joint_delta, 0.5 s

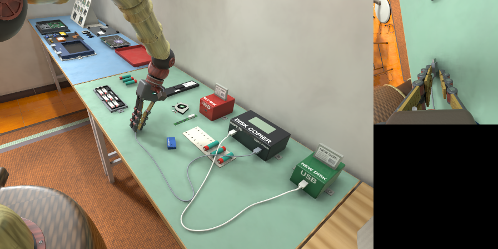R joints -54 47 23 70 17 62 -65, 316 520 32, -42 -14 -90, 85 28 -44, 18. Torso joints 252. Base. Camera 277 -204 578, 25 75 -61, 96 -29 3

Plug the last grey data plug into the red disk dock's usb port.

R498501504503502491499499 B500500500
